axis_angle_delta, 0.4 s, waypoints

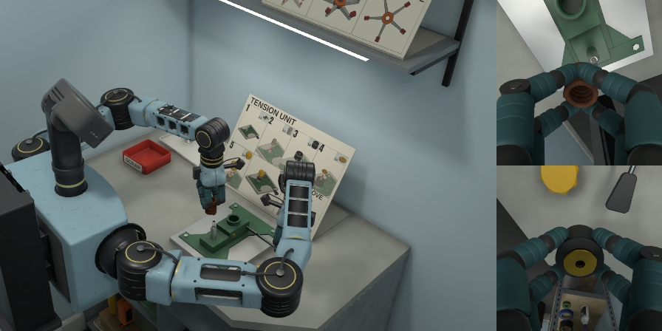R 492 -259 930, 0 0 -100, 95 32 0, 20, tips 20 -17 130, 19 19 130, -19 19 130, -19 -18 130. L 433 -12 939, 0 0 -100, -36 -93 0, 0, tips 20 5 126, 19 -7 127, -19 -4 127, -19 8 128. Base. Camera -365 -979 1954, 57 59 -58, 75 -66 6

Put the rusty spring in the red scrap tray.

right position: 0.0 0.1 0.0; rotation: -0.98 -0.22 0.00 0.1; gripper: 0.4; thumb: -0.4 2.4 -1.1; index: 0.5 -3.8 -2.4; middle: 0.5 -3.9 -2.5; ring: 0.5 3.7 -2.3
left position: 3.3 15.0 0.2; rotation: 0.01 0.01 1.00 14.6; thumb: -0.1 -1.3 -0.8; index: 0.0 2.9 -2.1; middle: 0.0 2.6 -1.9; ring: 0.0 -3.0 -2.1
base: 0.0 0.0 0.0
